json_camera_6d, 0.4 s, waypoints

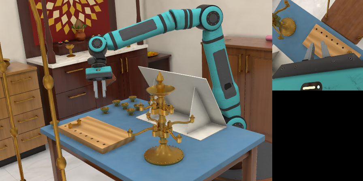R -155 19 1476, 8 97 -24, -100 9 2, 22. Base. Camera 642, -7 -95 -29
{"arm": {"position": [-0.155, 0.019, 1.476], "rotation": [-0.043, -0.236, -0.971, -0.996, 0.092, 0.022], "gripper": 0.022}, "base": [0.000, 0.000, 0.000]}

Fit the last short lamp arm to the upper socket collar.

{"arm": {"position": [-0.229, 0.070, 1.573], "rotation": [-0.473, -0.248, -0.846, -0.861, -0.075, 0.503], "gripper": 0.022}, "base": [0.000, 0.000, 0.000]}
